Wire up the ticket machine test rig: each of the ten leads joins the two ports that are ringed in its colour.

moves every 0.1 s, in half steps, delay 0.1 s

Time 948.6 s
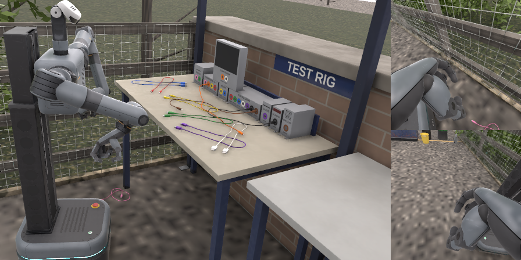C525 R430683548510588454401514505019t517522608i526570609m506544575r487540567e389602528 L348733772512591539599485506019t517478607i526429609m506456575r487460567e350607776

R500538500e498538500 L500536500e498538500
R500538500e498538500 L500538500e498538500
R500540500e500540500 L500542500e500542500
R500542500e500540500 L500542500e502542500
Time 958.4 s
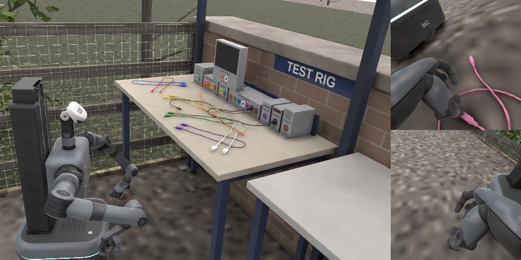C525 R430797548510588454401514505019t517522608i526570609m506544575r487540567e389717528 L386888787482597516555496584012t517474608i526434609m506456575r487460567e369773769

L485508510500506500500
L491506507500504500500
L496504504
hold
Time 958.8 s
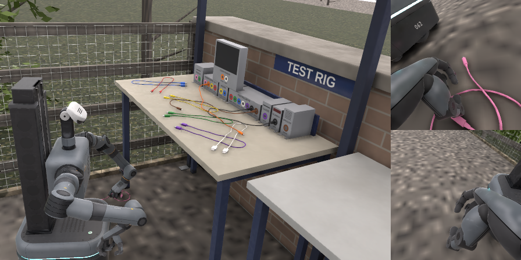C525 R430797548510588454401514505019t517522608i526570609m506544575r487540567e389717528 L384889789482597517557496582012t517474608i526434609m506456575r487460567e369774769

hold
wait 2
L500504500
L500510498498502500500
L500512498
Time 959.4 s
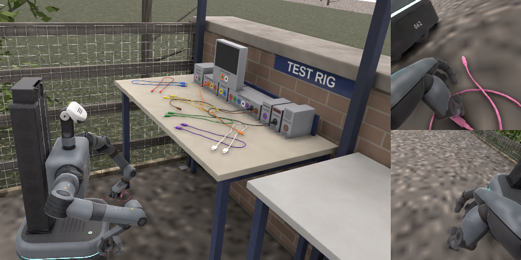C525 R430797548510588454401514505019t517522608i526570609m506544575r487540567e389717528 L384890788483597516558497582012t517474608i526434609m506456575r487460567e369775768

L500510500500500500500
L500508500
L500508500
L500510500
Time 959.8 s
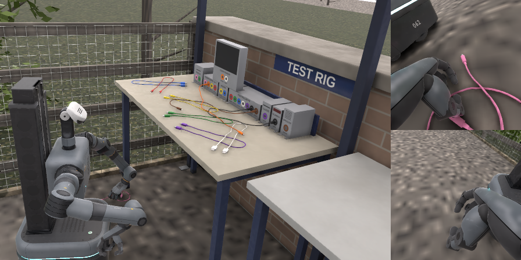C525 R430797548510588454401514505019t517522608i526570609m506544575r487540567e389717528 L384892789482597516558497582012t517474608i526434609m506456575r487460567e370777767

L500510500
L500510500
L500510500
L500510500
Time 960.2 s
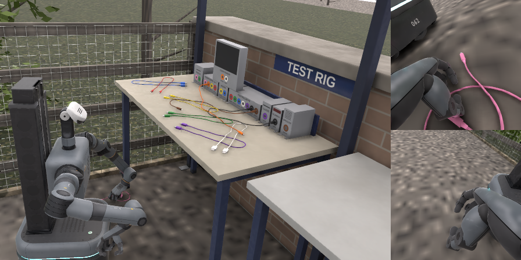C525 R430797548510588454401514505019t517522608i526570609m506544575r487540567e389717528 L384895788483597516558497582012t517474608i526434609m506456575r487460567e371780765

L500510500
L500512500
L500500500
Lt500501501i500500501
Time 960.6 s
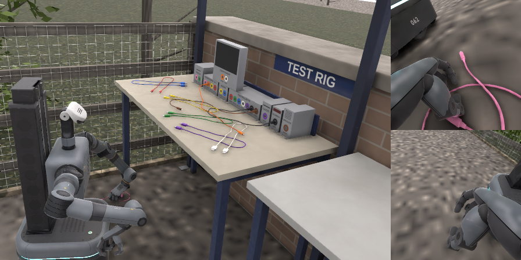C525 R430797548510588454401514505019t517522608i526570609m506544575r487540567e389717528 L384895789483597516558497582012t517473607i526434609m506456575r487460567e372781764

hold
hold
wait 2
Lt500497500i500504500
L500502498500500502500t500495500i499505500
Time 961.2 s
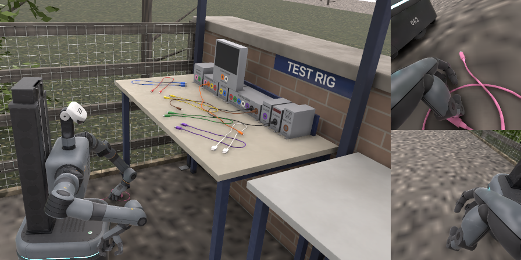C525 R430797548510588454401514505019t517522608i526570609m506544575r487540567e389717528 L384895789483597516558497582012t517473607i526434609m506456575r487460567e372781764

L500504498
Li500505500
L498506500i500505500
Li500505500
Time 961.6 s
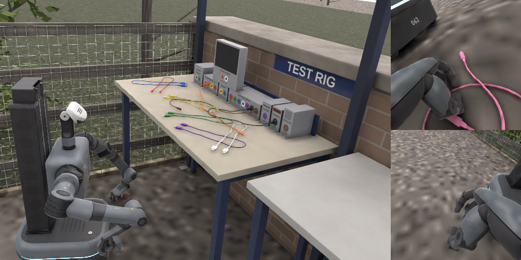C525 R430797548510588454401514505019t517522608i526570609m506544575r487540567e389717528 L384895789482597516558497582005t518470607i525440609m506456575r487460567e372781763

Lt500497500i500505500
Lt500496500i500505500
Li500505500
Lt500496501i500505500
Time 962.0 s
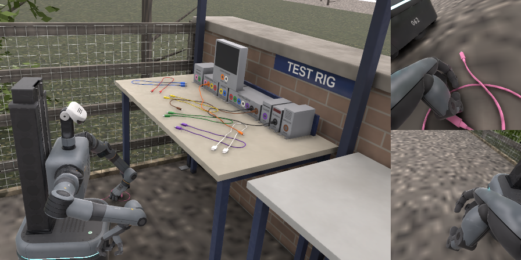C525 R430797548510588454401514505019t517522608i526570609m506544575r487540567e389717528 L384895788482597516558497582001t518468607i525445609m506456575r487460567e372781763

Lt500496501i500505500
Lt500496500i500505499
L498498500t500496501i500505499
L498488498i500504499
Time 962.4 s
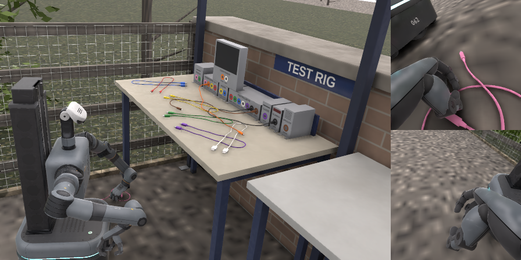C525 R430797548510588454401514505019t517522608i526570609m506544575r487540567e389717528 L384895789482597516558497582000t518464608i524450609m506456575r487460567e372781764

L498478500t500496500
L500474500t500494499
L500472500t500499499i500501499
L500472500t500495497i500506496m500500499r500500499
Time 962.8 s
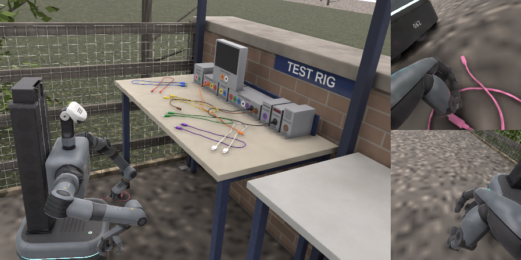C525 R430797548510588454401514505019t517522608i526570609m506544575r487540567e389717528 L384890788482597516558497582000t518463609i524450610m506456575r487460567e370776767

L500478502t500491495i499510493m500500497r500500497
L500488500t501488493i499512491
L500494500m500500497r500500497
Lm500500497r500500497
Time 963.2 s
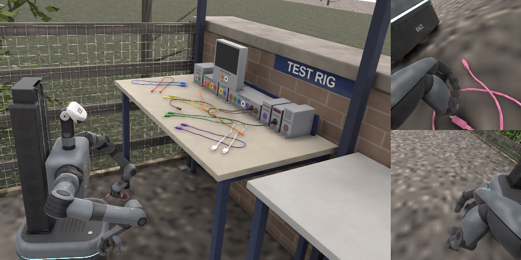C525 R430797548510588454401514505019t517522608i526570609m506544575r487540567e389717528 L384886788482597516558497582000t518463608i524450609m506456572r487460564e368771770

Lm500500497r500500497
Lm500500497r500500497
Lm500500497r500500497
Lm500500497
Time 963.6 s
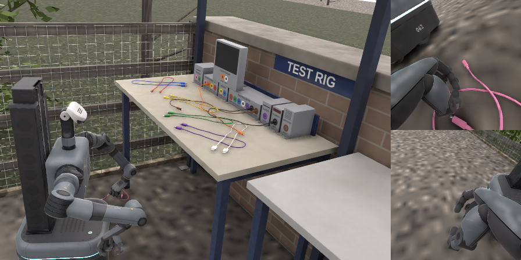C525 R430797548510588454401514505019t517522608i526570609m506544575r487540567e389717528 L384886789482597516558497582000t518463608i524450609m506456568r487460560e368771770

L494492497500502500500m500500497r500499498
L487482495500504500500m500500497
L481472494500512498500m500499498r500499499
L475466491500518498500r500499499
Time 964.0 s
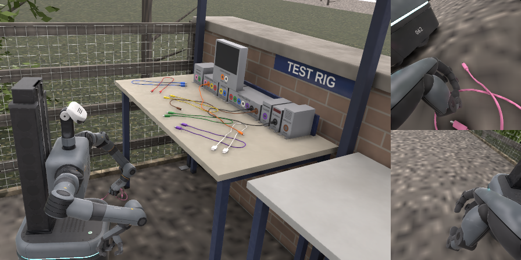C525 R430797548510588454401514505019t517522608i526570609m506544575r487540567e389717528 L381883788483597517562497579000t518463608i524450609m506456564r487459558e366766773

L471462489500522500500r500499499
L471460489500524500500r500499499
L467458488500522500500
L465456488498518502500
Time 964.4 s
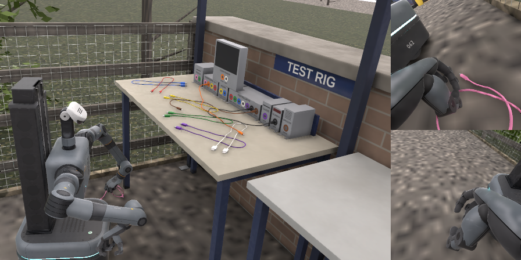C525 R430797548510588454401514505019t517522608i526570609m506544575r487540567e389717528 L375874785487597521574496567000t518463608i524450609m506455564r486457557e361753777

L463456488498514502500
L461456486500514500500
L461456486500516500500
L463456486500516500500
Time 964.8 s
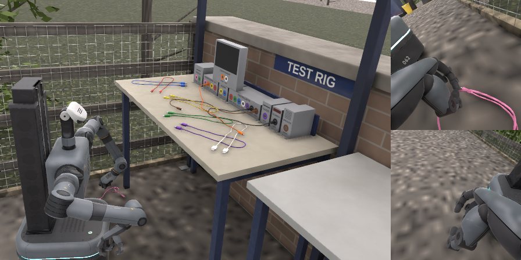C525 R430797548510588454401514505019t517522608i526570609m506544575r487540567e389717528 L366864782490597522582496558000t518463608i524450609m506455564r486457556e356741778

L463458486500516502500
L464458484500518502500
L464458484498522500500
L463460486498522500500
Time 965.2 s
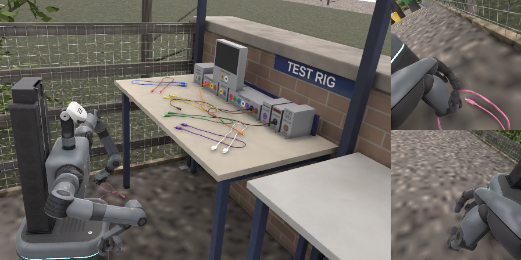C525 R430797548510588454401514505019t517522608i526570609m506544575r487540567e389717528 L358855779493597523589496545000t518463608i524450609m506455564r486457556e352729777

L466462484500522502500
L466464484500524502500
L465466486500524500500
L465468486500524500500
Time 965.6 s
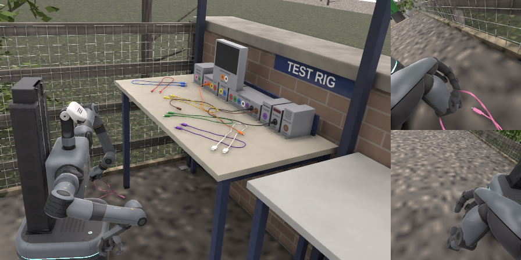C525 R430797548510588454401514505019t517522608i526570609m506544575r487540567e389717528 L350846776497597524596496528000t518463608i524450609m506455564r486457556e349719775

L469472487500522500500
L475478489500520502500
L481484492500514502500
L489488495500510500500
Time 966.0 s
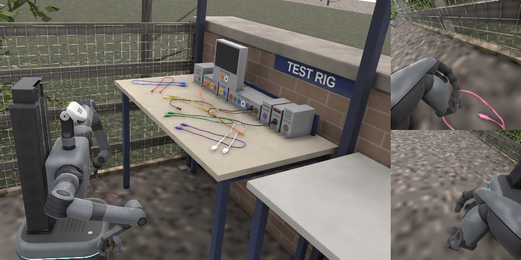C525 R430797548510588454401514505019t517522608i526570609m506544575r487540567e389717528 L345842773500597524599497514000t518463608i524450609m506455564r486457556e348714773

L494494497
hold
hold
hold
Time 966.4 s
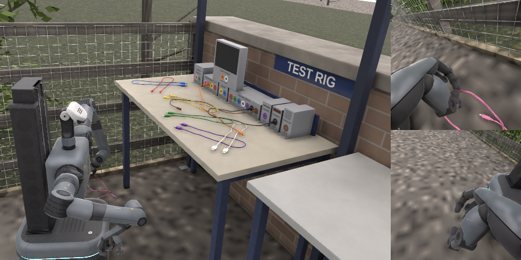C525 R430797548510588454401514505019t517522608i526570609m506544575r487540567e389717528 L344841773501597524599496511000t518463608i524450609m506455564r486457556e348712772

hold
hold
hold
hold
